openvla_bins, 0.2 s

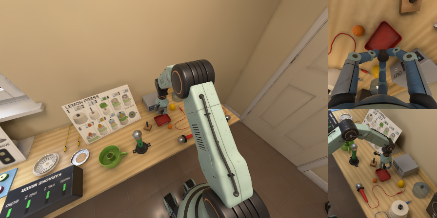R -12 22 840, 0 69 72, -59 -59 56, 20, tips 0 -16 145, 16 10 146, -16 9 146. Base. Camera 734, 0 -69 -72

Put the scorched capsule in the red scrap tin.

128 143 146 128 128 128 9 128 128 128 128 128 128 128 128 128 128 128 128
